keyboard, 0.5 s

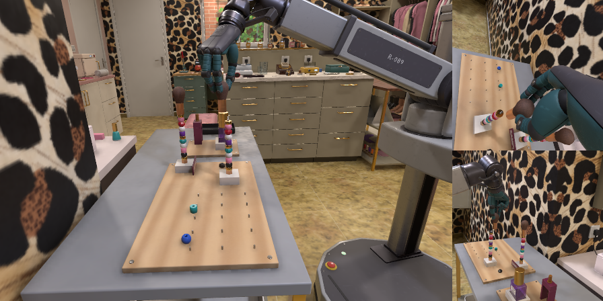R -11 74 624, 0 100 1, -61 1 -79, 26, tips 15 27 121, 24 67 123, 6 68 122, -8 28 65, -17 31 57. Base. Camera 316, -1 35 94, 100 2 0

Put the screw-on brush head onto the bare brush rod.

> d10 f1 s6 x15
